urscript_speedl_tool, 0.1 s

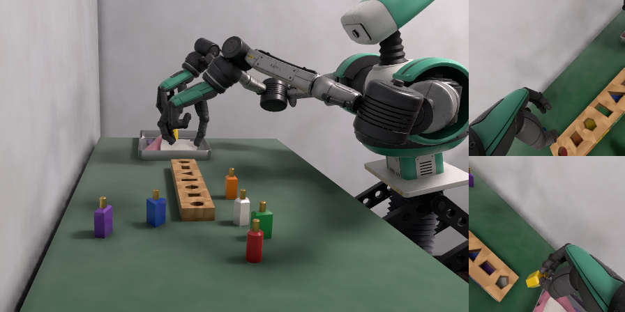R -172 214 1312, 0 100 0, -94 0 -35, 4, tips 15 35 124, 23 54 125, 6 54 125, -10 43 56, -22 42 51. L -101 211 980, -5 100 0, 100 5 -4, 40, tips 15 -19 124, 24 -74 126, 6 -74 125, -10 -40 66, -22 -39 60. Base. Camera 370, 1 24 97, 100 -5 0

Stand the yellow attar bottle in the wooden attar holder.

speedl(in_tool([0.151, 0.007, 0.007, 0.02, 0.04, -0.30]), a=5) # right
rq_move(255) # right
set_thumb([0.000, 0.000, 0.000]) # right
set_index([0.000, 0.000, 0.000]) # right
set_middle([0.000, 0.000, 0.000]) # right
set_ring([0.000, 0.000, 0.000]) # right
set_little([0.000, 0.000, 0.000]) # right
speedl(in_tool([-0.108, -0.045, 0.010, -0.06, -0.02, -0.04]), a=5) # left
rq_move(168) # left
set_thumb([0.000, -0.020, 0.000]) # left
set_index([-0.001, 0.017, -0.005]) # left
set_middle([0.000, 0.000, 0.000]) # left
set_ring([0.000, 0.000, -0.011]) # left
set_little([0.000, 0.000, 0.000]) # left
set_base([0.000, 0.000, 0.00])
